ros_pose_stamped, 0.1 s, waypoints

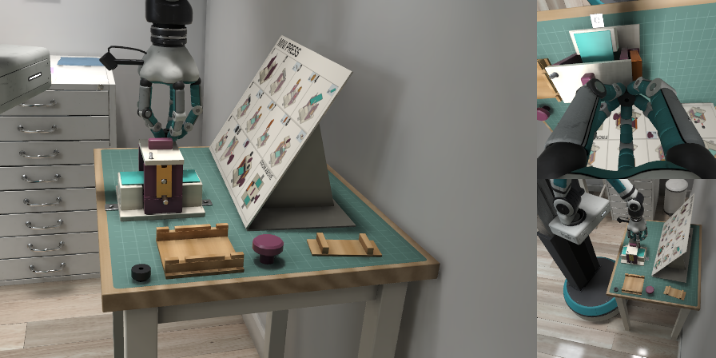R 405 111 123, 0 0 -100, 64 77 0, 19, tips 0 -16 147, 16 -7 147, 11 14 146, -11 15 146, -17 -4 147. Base. Camera 594 -854 411, -1 94 -35, 100 3 7
pose: {position: {x: 0.4051, y: 0.1114, z: 0.1226}, orientation: {x: 0.342, y: 0.940, z: 0.001, w: 0.001}}
gripper: {position: 0.0188}
thumb: {thumb_x: 0.0000, thumb_y: -0.0163, thumb_z: 0.1468}
index: {index_x: 0.0162, index_y: -0.0066, index_z: 0.1465}
middle: {middle_x: 0.0107, middle_y: 0.0141, middle_z: 0.1462}
ring: {ring_x: -0.0108, ring_y: 0.0146, ring_z: 0.1463}
little: {little_x: -0.0167, little_y: -0.0038, little_z: 0.1468}
base: {forward: 0.0000, left: 0.0000, turn_left: 0.000}

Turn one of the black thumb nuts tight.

pose: {position: {x: 0.4054, y: 0.1118, z: 0.1237}, orientation: {x: 0.629, y: 0.777, z: 0.002, w: -0.001}}
gripper: {position: 0.0045}
thumb: {thumb_x: 0.0000, thumb_y: -0.0004, thumb_z: 0.1381}
index: {index_x: -0.0045, index_y: 0.0024, index_z: 0.1330}
middle: {middle_x: -0.0027, middle_y: -0.0033, middle_z: 0.1336}
ring: {ring_x: 0.0011, ring_y: -0.0025, ring_z: 0.1341}
little: {little_x: 0.0064, little_y: 0.0007, little_z: 0.1331}
base: {forward: 0.0000, left: 0.0004, turn_left: 0.000}
